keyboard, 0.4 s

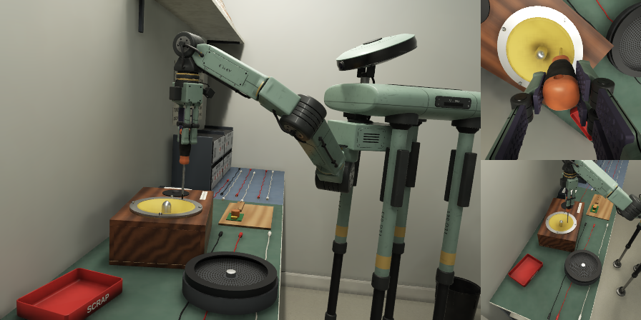R -146 118 1129, 0 100 0, 61 0 -79, 31. Base. Camera 462, 1 15 99, 100 -7 0

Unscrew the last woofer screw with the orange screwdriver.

> x31 B -18 -41 1.6
